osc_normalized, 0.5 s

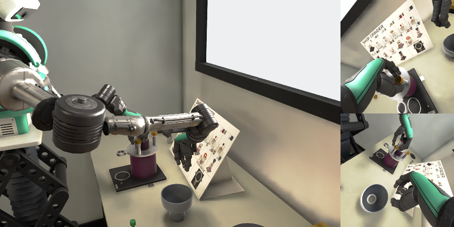R 483 -289 195, 0 0 -100, 1 100 0, 30, tips 14 24 124, 24 69 125, 6 69 126, -10 40 66, -22 39 59. L 395 -49 194, 0 -1 -100, -100 -6 0, 27, tips 15 -25 125, 23 -67 126, 7 -68 125, -10 -40 66, -21 -39 60. Base. Camera 172 -972 651, 34 87 -35, 93 -37 -2

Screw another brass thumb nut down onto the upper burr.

[0.000, 0.000, 0.000, 0.000, 0.000, 0.000, 0.37, 0.000, 0.000, 0.000, 0.000, 0.000, 0.000, 0.000, 0.000, 0.000, 0.000, 0.000, 0.000, 0.000, 0.000, 0.000, -0.001, 0.001, -0.008, 0.000, 0.000, 0.000, 0.43, 0.000, 0.000, 0.000, 0.000, 0.000, 0.000, 0.000, 0.000, 0.000, 0.000, 0.000, 0.000, 0.000, 0.000, 0.000, 0.000, 0.000, 0.000]
